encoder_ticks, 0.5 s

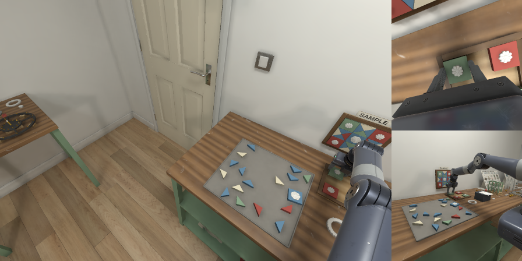R joints 2 87 14 2 61 -4, 814 -18 39, 30 1 -95, 3 -100 -1, 56. Torso joints 541. Base. Camera 5 206 771, 55 46 -70, 65 -76 0
2069,3035,2211,2066,2746,2002,56,541,0,0,2048

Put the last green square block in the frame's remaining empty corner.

2066,3055,2188,2065,2749,2006,51,541,0,0,2048
